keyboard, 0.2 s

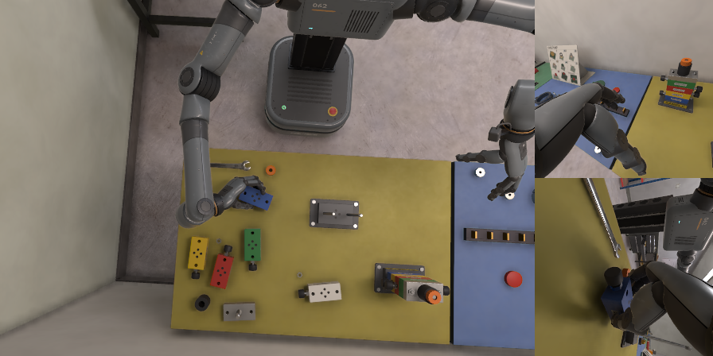R -46 1091 40, 66 70 -27, 37 0 93, 43, tips 16 20 123, 26 78 125, 6 79 125, -15 70 121. L 509 852 83, -31 92 -23, -67 -5 74, 96, tips 17 13 122, 29 -106 123, 6 -107 125, -18 -107 121. Base. Camera 1126, 0 100 9, 100 0 0

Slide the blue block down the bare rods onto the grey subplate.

R> d2 r19 s1 e5 x15 L> s1
